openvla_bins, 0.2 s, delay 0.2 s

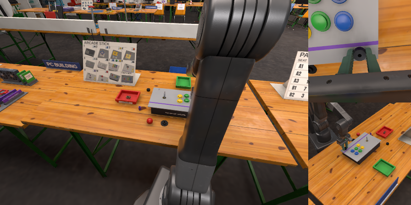R 240 30 705, 0 74 67, 98 13 -15, 24. Base. Camera 569, 0 -74 -67

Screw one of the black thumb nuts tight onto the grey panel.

128 128 128 128 190 184 35 128 128 128
